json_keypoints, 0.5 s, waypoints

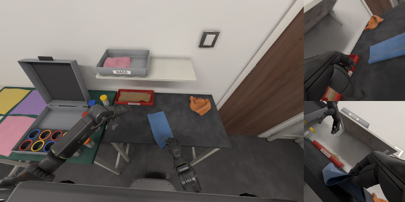R 361 -73 50, 71 26 -65, 61 23 76, 0, tips 11 35 105, 20 42 106, 3 43 107, -11 39 102, -23 40 92. L 469 163 133, 14 -11 -98, -77 62 -18, 59, tips 13 -3 105, 18 -75 105, 3 -75 105, -11 -76 102, -23 -78 91. Base. Camera 127 5 709, 63 4 -78, 6 -100 0
{"right": {"points": [275.3, -104.6, 127.8, 354.7, -75.3, 42.1, 366.9, -70.7, 57.3], "thumb": [11.3, 34.8, 105.1], "index": [19.7, 42.0, 105.5], "middle": [2.8, 43.2, 107.0], "ring": [-10.7, 38.7, 102.5], "little": [-22.9, 39.6, 91.6]}, "left": {"points": [452.0, 176.6, 251.6, 438.1, 188.0, 126.5, 498.9, 138.9, 140.4], "thumb": [12.5, -3.2, 104.8], "index": [17.6, -75.2, 105.5], "middle": [3.1, -75.3, 105.5], "ring": [-10.6, -76.0, 102.3], "little": [-23.1, -77.7, 90.8]}, "base": [0.0, 0.0, 0.000]}

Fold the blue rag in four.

{"right": {"points": [328.7, -84.6, 182.1, 393.5, -60.6, 83.5, 407.9, -55.3, 96.3], "thumb": [15.4, 61.0, 94.0], "index": [15.7, 28.0, 98.5], "middle": [3.9, 32.8, 102.0], "ring": [-10.7, 38.6, 102.4], "little": [-22.9, 39.5, 91.6]}, "left": {"points": [452.4, 176.7, 251.4, 438.5, 188.2, 126.4, 499.0, 139.2, 140.2], "thumb": [12.6, -4.0, 104.7], "index": [17.6, -74.8, 105.4], "middle": [3.2, -75.0, 105.5], "ring": [-10.5, -76.2, 102.3], "little": [-23.4, -76.8, 90.7]}, "base": [-0.1, 0.0, 0.000]}
